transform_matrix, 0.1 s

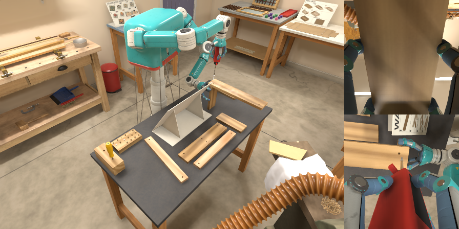R 446 18 421, -2 1 -100, -58 81 2, 36, tips 0 -24 122, 24 0 122, 0 25 122, -25 0 122. L 448 33 138, 97 -26 1, 19 68 -71, 108, tips 0 60 124, 61 0 124, 0 -61 124, -60 0 124. Base. Camera 811 -1256 1033, -36 67 -65, 88 48 1
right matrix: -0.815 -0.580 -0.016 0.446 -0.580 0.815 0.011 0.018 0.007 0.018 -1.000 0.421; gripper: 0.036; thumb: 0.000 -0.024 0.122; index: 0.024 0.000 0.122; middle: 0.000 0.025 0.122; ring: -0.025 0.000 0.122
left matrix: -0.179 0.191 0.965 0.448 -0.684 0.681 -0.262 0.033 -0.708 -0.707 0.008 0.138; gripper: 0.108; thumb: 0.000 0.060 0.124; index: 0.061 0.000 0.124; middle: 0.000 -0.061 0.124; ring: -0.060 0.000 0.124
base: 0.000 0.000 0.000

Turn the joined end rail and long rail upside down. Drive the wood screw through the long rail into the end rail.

right matrix: -0.815 -0.580 -0.011 0.447 -0.580 0.815 0.015 0.018 0.000 0.018 -1.000 0.410; gripper: 0.021; thumb: 0.000 0.005 0.104; index: -0.018 0.004 0.087; middle: -0.002 -0.021 0.083; ring: 0.020 0.003 0.081
left matrix: -0.171 0.199 0.965 0.448 -0.687 0.678 -0.262 0.034 -0.706 -0.708 0.021 0.132; gripper: 0.093; thumb: 0.000 0.019 0.119; index: -0.001 0.003 0.108; middle: -0.002 0.001 0.108; ring: 0.002 0.000 0.107
base: 0.000 0.000 -0.001
